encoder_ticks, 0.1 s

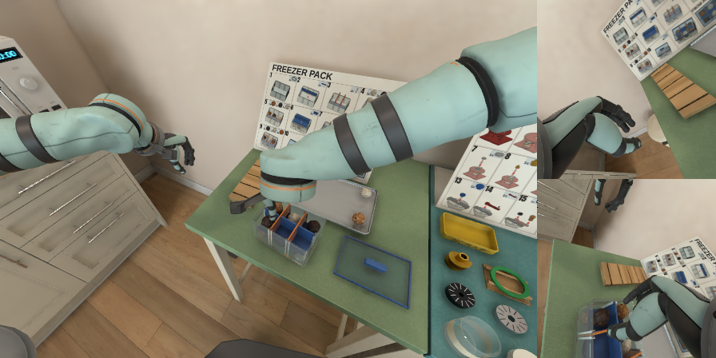R joints 128 28 -107 111 -122 59 -98, 420 78 117, -8 -3 -100, 92 37 -8, 26, tips 12 12 105, 13 65 106, 6 36 59. L joints 65 92 -51 125 88 -76 79, 482 303 152, 1 -1 -100, -100 1 -1, 18, tips 12 -24 105, 20 -54 105, 6 -55 105. Torso joints 233. Base. Camera 149 19 499, 67 15 -72, 19 -98 -2
3503,2368,831,3308,655,2722,931,26,12,12,105,13,65,106,6,36,59,2785,3093,1463,3470,3053,1184,2950,18,12,-24,105,20,-54,105,6,-55,105,233,0,0,2048

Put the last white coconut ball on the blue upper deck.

3501,2439,813,3321,679,2695,870,27,12,12,104,13,66,106,5,36,62,2786,3091,1463,3469,3054,1181,2951,18,12,-24,105,20,-54,105,6,-55,105,233,0,0,2048
